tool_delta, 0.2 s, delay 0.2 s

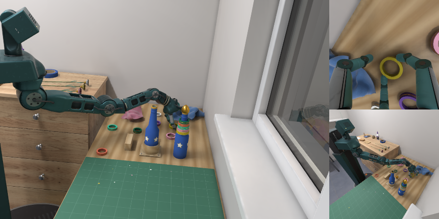R 138 735 1515, 39 91 12, -87 40 -27, 64, tips 0 -38 153, 36 21 153, -36 21 152. Base. Camera 759, 4 40 92, 100 -9 0

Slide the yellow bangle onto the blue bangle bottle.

R504495481500501502479t500507498i488493497m512493497 B500500500
